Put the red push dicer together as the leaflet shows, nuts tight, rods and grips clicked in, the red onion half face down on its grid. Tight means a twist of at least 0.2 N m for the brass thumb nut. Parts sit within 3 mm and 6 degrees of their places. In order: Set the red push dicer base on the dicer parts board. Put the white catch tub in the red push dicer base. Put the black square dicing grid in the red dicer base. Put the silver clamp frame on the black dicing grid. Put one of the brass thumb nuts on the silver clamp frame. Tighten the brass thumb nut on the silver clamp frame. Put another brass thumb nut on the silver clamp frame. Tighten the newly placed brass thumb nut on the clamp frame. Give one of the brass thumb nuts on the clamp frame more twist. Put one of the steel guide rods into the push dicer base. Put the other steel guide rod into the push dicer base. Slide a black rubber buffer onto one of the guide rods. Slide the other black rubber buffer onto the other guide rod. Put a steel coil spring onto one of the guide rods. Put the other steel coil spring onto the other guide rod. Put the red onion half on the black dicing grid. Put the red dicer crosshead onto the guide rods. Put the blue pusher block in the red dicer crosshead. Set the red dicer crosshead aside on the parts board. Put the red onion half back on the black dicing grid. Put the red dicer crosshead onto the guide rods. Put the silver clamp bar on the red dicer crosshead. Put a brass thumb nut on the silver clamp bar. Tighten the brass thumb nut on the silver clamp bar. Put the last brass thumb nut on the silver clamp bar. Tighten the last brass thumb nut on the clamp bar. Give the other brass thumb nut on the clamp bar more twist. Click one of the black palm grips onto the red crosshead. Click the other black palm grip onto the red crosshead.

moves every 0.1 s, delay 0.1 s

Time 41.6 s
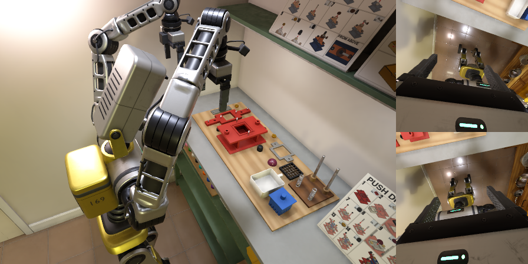C541 R510602407500600500546500411110e483582350 L478608478500600500546500411110e415587479

hold
B500500501
B500500507
B500500516
B500500527
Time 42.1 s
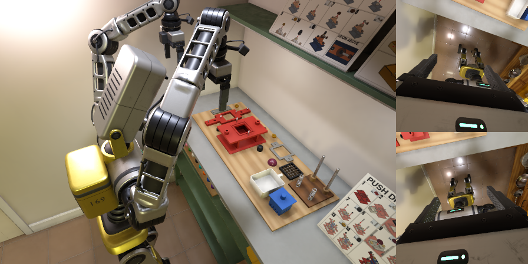C541 R510602408500600500547500412110e484582351 L477608478500600500547500412110e413587479

L499500501 B500500536
B500500545
R499500501 B500500553
B500500560
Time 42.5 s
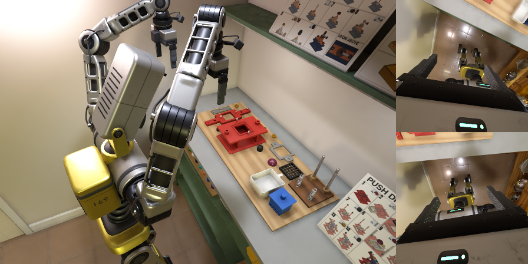C541 R507602418500600500557500418110e489582359 L467608484500600500557500418110e402587477

B500500566
L499500500 B500500571
B500500575
L499499500 B500500579
